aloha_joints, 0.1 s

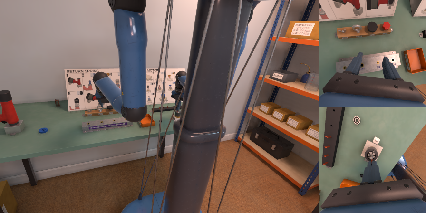R joints -7 -6 106 0 -100 -121, 396 -179 95, 0 -1 -100, -79 -61 0, 1. L joints 21 -14 116 17 -78 144, 440 280 141, 48 -13 -87, -26 -96 0, 58. Torso joints 779. Base. Camera -538 319 603, 84 -33 -43, -33 -94 8
[0.358, -0.237, 2.026, 0.305, -1.362, 2.518, 0.62, -0.118, -0.103, 1.854, -0.005, -1.754, -2.115, 0.01, 0.779, 0.000, 0.000, 0.000]

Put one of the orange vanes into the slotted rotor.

[0.358, -0.237, 2.026, 0.305, -1.362, 2.518, 0.62, -0.118, -0.103, 1.844, -0.005, -1.743, -2.114, 0.00, 0.779, 0.000, 0.000, 0.000]
